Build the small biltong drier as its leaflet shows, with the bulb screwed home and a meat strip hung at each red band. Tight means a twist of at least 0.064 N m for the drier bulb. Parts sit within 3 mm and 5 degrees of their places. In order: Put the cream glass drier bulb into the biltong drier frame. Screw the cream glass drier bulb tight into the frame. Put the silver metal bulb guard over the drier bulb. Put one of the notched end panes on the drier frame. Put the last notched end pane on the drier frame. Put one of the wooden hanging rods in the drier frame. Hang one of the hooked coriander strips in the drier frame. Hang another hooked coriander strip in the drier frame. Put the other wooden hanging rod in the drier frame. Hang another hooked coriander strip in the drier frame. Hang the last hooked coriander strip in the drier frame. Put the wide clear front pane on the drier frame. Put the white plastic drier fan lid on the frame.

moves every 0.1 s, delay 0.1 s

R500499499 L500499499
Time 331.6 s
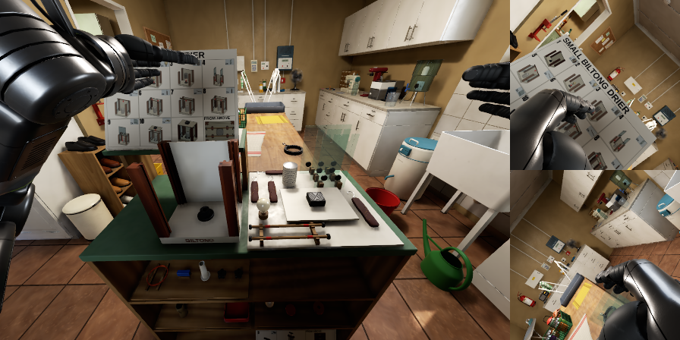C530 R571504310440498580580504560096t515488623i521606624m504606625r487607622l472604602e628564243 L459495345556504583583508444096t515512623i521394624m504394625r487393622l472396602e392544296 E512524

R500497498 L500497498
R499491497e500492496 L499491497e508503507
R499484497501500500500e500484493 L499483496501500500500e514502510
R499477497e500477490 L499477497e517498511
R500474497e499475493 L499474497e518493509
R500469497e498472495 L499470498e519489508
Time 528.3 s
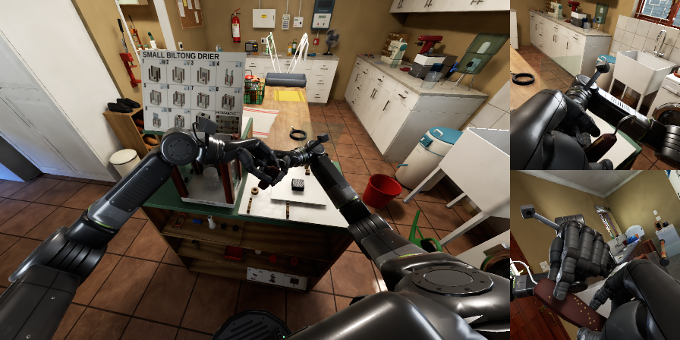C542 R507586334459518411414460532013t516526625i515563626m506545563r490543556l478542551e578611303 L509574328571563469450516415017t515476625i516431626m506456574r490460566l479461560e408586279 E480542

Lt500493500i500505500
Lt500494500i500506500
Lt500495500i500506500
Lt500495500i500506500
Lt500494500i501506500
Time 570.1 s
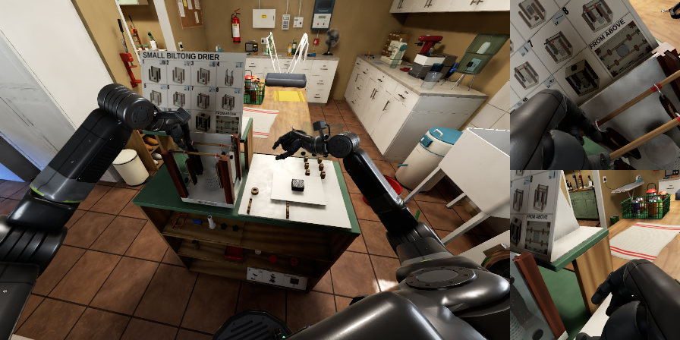C542 R519594375423564500486484598023t515520624i515573625m506544574r490540566l479539560e597605294 L442579366502599516489516402004t515467625i516439626m506456575r490460566l478461559e398573278 E480542

L484504500
L480509501e490503492
L482512501500501500500
L489514500
L495514499
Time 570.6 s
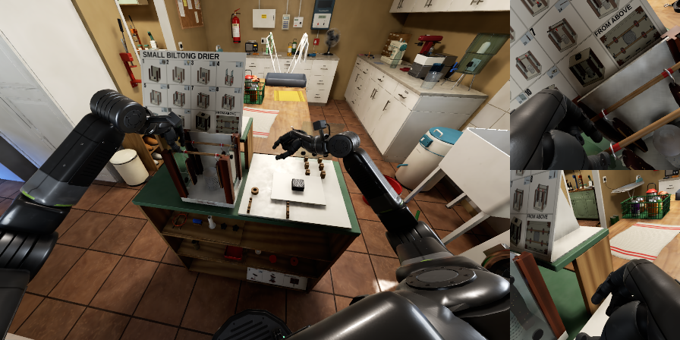C542 R519593375423564500486484598023t515520624i515573625m506544574r490540566l479539560e598605294 L435583367502599515488515402004t515467625i516439626m506456575r490460566l478461559e395574275 E480542

L499513499501500500500
R500499499 L501511498
L503506498
L504502498
L504499498
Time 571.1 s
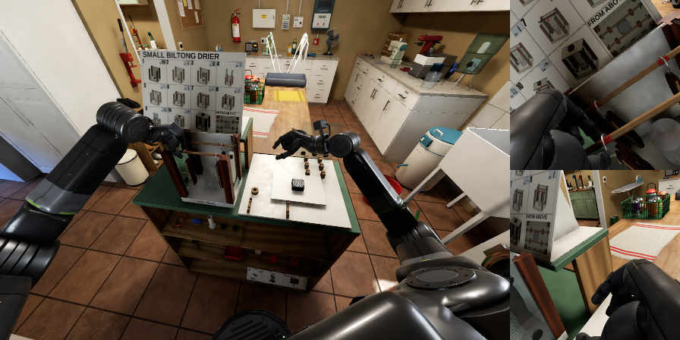C542 R519593375423564500486484598023t515520624i515573625m506544574r490540566l479539560e598605294 L436588367502599516488516402004t515467625i516439626m506456575r490460566l478461559e395577274 E480542

L503499498
hold
hold
hold
L498499498
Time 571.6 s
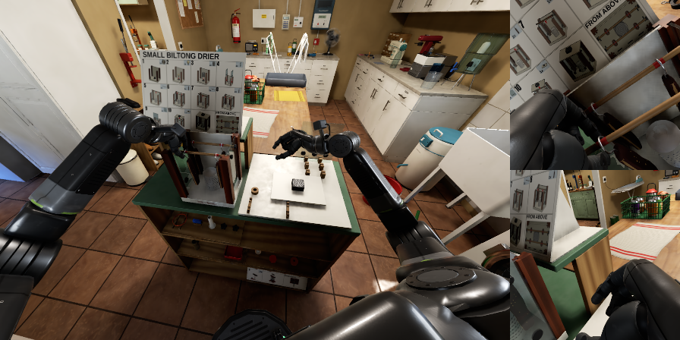C542 R519593375423564500486484598023t515520624i515573625m506544574r490540566l479539560e597605294 L437588367502599516488516402004t515467625i516439626m506456575r490460566l478461559e395577275 E480542

L497499499
L495498499
L493495499
L494487499
L497480499
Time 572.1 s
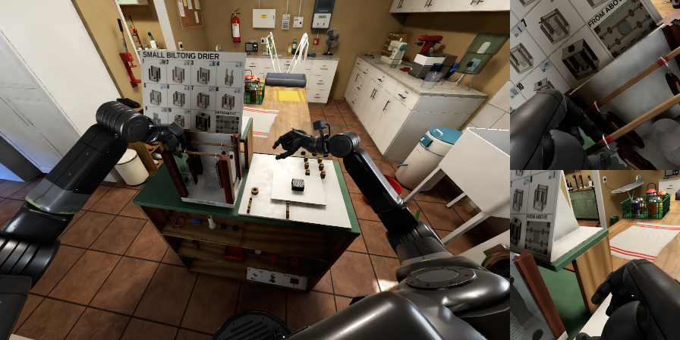C542 R519593375423564500486484598023t515520624i515573625m506544574r490540566l479539560e597605294 L435587367502599516488516402004t515467625i516439626m506456575r490460566l478461559e395577274 E480542

L500476499
L500479498
L500486498
hold
hold
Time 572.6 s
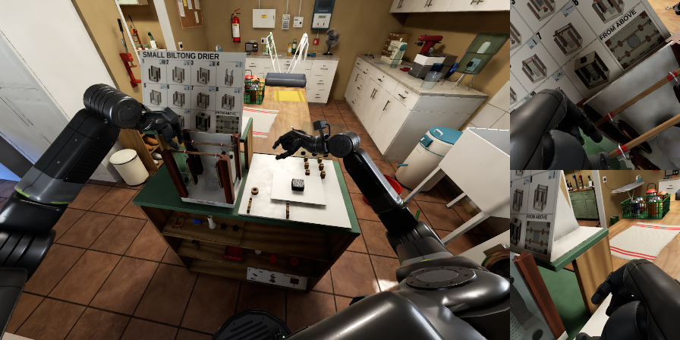C542 R519593375423564500486484598023t515520624i515573625m506544574r490540566l479539560e597605294 L435579367502599516488516402004t515467625i516439626m506456575r490460566l478461559e395572276 E480542

hold
L506500498
L514500496
L521500495500501500500
L523500495
L524501495500501500500
